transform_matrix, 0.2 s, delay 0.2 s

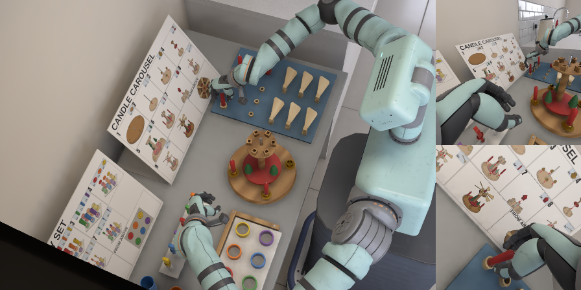R 554 -189 868, 0 0 -100, 100 0 0, 30, tips 12 19 105, 18 61 105, 3 61 105. L 424 198 991, -34 -51 -79, -84 55 1, 16, tips 13 -25 105, 18 -54 105, 3 -53 105. Base. Camera 105 699 2453, 23 -41 -89, -93 -35 -8
right matrix: 0.001 1.000 -0.002 0.554 1.000 -0.001 -0.004 -0.189 -0.004 -0.002 -1.000 0.868; gripper: 0.030; thumb: 0.012 0.019 0.105; index: 0.018 0.061 0.105; middle: 0.003 0.061 0.105
left matrix: -0.427 -0.838 -0.339 0.424 -0.664 0.545 -0.511 0.198 0.613 0.007 -0.790 0.991; gripper: 0.016; thumb: 0.013 -0.025 0.105; index: 0.018 -0.054 0.105; middle: 0.003 -0.053 0.105
base: 0.000 0.000 0.000

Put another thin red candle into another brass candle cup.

right matrix: 0.001 1.000 0.004 0.554 1.000 -0.001 0.002 -0.188 0.002 0.004 -1.000 0.842; gripper: 0.019; thumb: 0.012 0.025 0.105; index: 0.018 0.055 0.105; middle: 0.003 0.055 0.105
left matrix: -0.427 -0.838 -0.339 0.424 -0.664 0.545 -0.511 0.198 0.613 0.006 -0.790 0.991; gripper: 0.017; index: 0.018 -0.053 0.106
